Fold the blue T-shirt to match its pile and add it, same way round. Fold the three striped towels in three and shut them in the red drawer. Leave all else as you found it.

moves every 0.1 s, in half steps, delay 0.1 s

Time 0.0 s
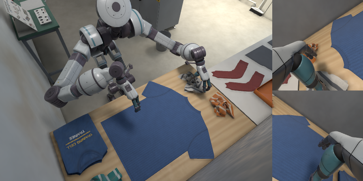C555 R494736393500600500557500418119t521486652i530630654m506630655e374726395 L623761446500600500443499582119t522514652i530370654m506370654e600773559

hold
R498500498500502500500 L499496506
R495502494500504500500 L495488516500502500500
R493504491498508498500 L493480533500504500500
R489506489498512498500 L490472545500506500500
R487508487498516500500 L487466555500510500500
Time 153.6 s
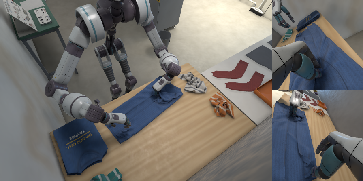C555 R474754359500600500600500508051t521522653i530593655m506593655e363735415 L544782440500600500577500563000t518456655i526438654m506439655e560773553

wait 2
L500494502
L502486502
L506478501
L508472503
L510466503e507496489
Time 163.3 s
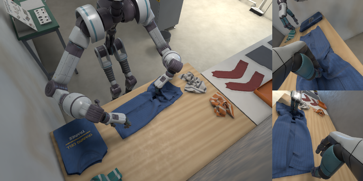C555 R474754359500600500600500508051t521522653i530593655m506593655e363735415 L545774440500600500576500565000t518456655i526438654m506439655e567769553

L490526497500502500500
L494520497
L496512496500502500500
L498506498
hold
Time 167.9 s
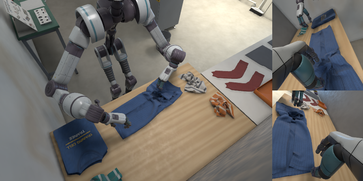C555 R474754359500600500600500508051t521522653i530593655m506593655e363735415 L553757445500600500558501582060t521482654i530401654m506402654e569768554

L544472524502480500500
L545474526502482500500
L545480528500486500500e510492523
L545484530500490498500e509492527
L545486532e523482534
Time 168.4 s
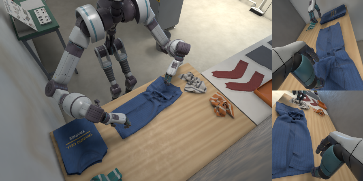C555 R474754359500600500600500508051t521522653i530593655m506593655e363735415 L565751452499600500544501590060t521482654i530401654m506402654e573765559

L547486532e545464548
L547490532e545460554
L547490532e530470545
L547492534e515482535
L547494532
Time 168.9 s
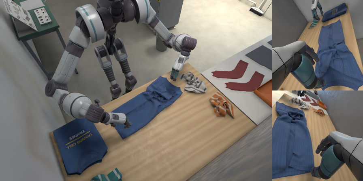C555 R474754359500600500600500508051t521522653i530593655m506593655e363735415 L577747460500600500543500590060t521482654i530401654m506402654e581758571

L547494532
L545496530
L543498528
L534498523
L526500518
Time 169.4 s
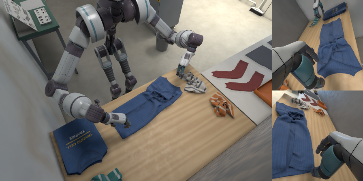C555 R474754359500600500600500508051t521522653i530593655m506593655e363735415 L589746468500600500543500590060t521482654i530401654m506402654e584754579

L517500510
hold
hold
hold
L491500495t500498500i500503501m500502500
L481500490500502500500t500495499i500503500e497508484
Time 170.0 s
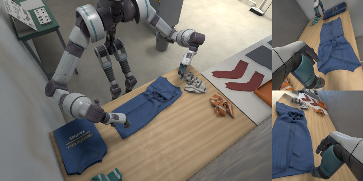C555 R474754359500600500600500508051t521522653i530593655m506593655e363735415 L592746470500600500543500590060t521482654i530401654m506402654e584753582

L470500481t500499499i500501500m500501500
L464502475500504502500t500498500i500502500m500501500
L455504470500504502500t500501500i500501500
L451506468500506500500i500501500
L449506467500506500500e491514465
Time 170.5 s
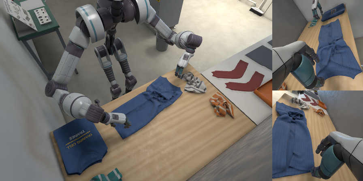C555 R474754359500600500600500508051t521522653i530593655m506593655e363735415 L584747465500600500545500589055t521479653i530405654m506404654e584755576

L449508469500506500500e487516465
L451510468500506500500e487518467
L451514468500506500500
L451514468498506500500
L451516468498506500500
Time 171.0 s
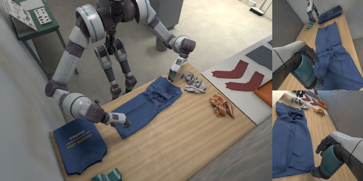C555 R474754359500600500600500508051t521522653i530593655m506593655e363735415 L571749456500600501550499587055t521480653i530405654m506404654e581759567

L451518470500506500500
L449520471500506502500
L451522470498506500500e475520472
L451524472498506500500
L453526472498506500500
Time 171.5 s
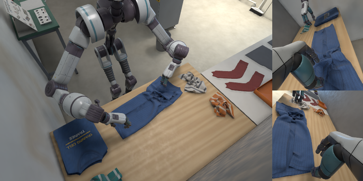C555 R474754359500600500600500508051t521522653i530593655m506593655e363735415 L558754448500600500555499584055t521480653i530405654m506404654e577762559

L455526472500506500500
L456532476500506500500
L458536478498506500500
L466546483
L475550486500504502500e470518505
